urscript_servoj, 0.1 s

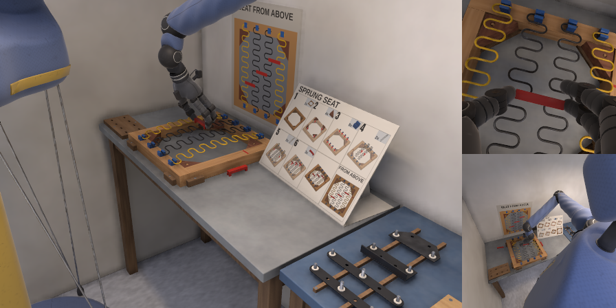R joints 86 42 -121 126 -69 -46 -86, 608 -251 117, 39 -14 -91, -20 -98 7, 65, tips 0 -44 176, 15 39 178, -15 47 178. Torso joints 886. Base. Camera -541 -1128 696, 75 49 -45, 55 -84 0
servoj([1.4996, 0.7299, -2.1204, 2.2027, -1.2074, -0.8093, -1.4975])
rq_move(146)
set_thumb([0.000, -0.044, 0.176])
set_index([0.015, 0.039, 0.178])
set_middle([-0.015, 0.047, 0.178])
set_torso([0.886])
set_base([0.000, 0.000, 0.0000])

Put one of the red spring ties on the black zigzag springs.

servoj([1.4921, 0.7299, -2.1209, 2.1992, -1.2021, -0.8125, -1.5019])
rq_move(171)
set_thumb([0.000, -0.039, 0.176])
set_index([0.015, 0.039, 0.177])
set_middle([-0.015, 0.038, 0.177])
set_base([0.000, 0.000, 0.0002])
